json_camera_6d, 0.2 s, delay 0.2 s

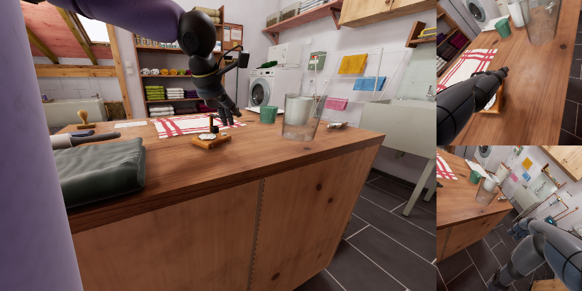R 176 -91 96, 0 92 38, 73 -26 63, 83, tips 17 -11 104, 26 92 107, 7 92 107. L 17 -38 398, 12 99 12, -18 14 -97, 27, tips 52 -88 63, 26 -131 84, 7 -131 84. Camera 190, 0 -92 -39
{"right": {"position": [0.176, -0.091, 0.096], "rotation": [-0.687, -0.277, 0.672, 0.727, -0.264, 0.634], "gripper": 0.083, "thumb": [0.017, -0.011, 0.104], "index": [0.026, 0.092, 0.107], "middle": [0.007, 0.092, 0.107]}, "left": {"position": [0.017, -0.038, 0.398], "rotation": [0.976, -0.093, -0.195, -0.181, 0.143, -0.973], "gripper": 0.027, "thumb": [0.052, -0.088, 0.063], "index": [0.026, -0.131, 0.084], "middle": [0.007, -0.131, 0.084]}}

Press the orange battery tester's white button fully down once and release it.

{"right": {"position": [0.176, -0.092, 0.096], "rotation": [-0.687, -0.278, 0.671, 0.727, -0.266, 0.634], "gripper": 0.083, "thumb": [0.017, -0.011, 0.104], "index": [0.026, 0.092, 0.107], "middle": [0.007, 0.092, 0.107]}, "left": {"position": [0.017, -0.036, 0.400], "rotation": [0.977, -0.092, -0.194, -0.180, 0.141, -0.973], "gripper": 0.027, "thumb": [0.051, -0.089, 0.063], "index": [0.026, -0.131, 0.084], "middle": [0.007, -0.131, 0.084]}}
